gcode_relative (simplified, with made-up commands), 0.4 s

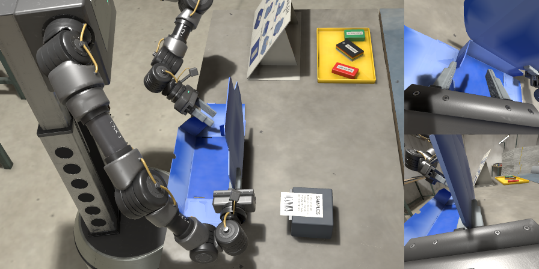R 452 -364 116, 17 99 1, 98 -17 12, 2. L 396 -126 106, 71 -37 -60, -15 -91 39, 62. Base. Camera 422 -1224 1259, -4 67 -75, 99 -6 -11

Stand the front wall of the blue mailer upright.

T1 G91 G1 X0.0 Y0.0 Z0.0 A-0.2 B0.0 C-0.2 S0.0
T2 G91 G1 X-26.5 Y7.0 Z-21.7 A18.0 B-2.8 C-0.3 S62.0
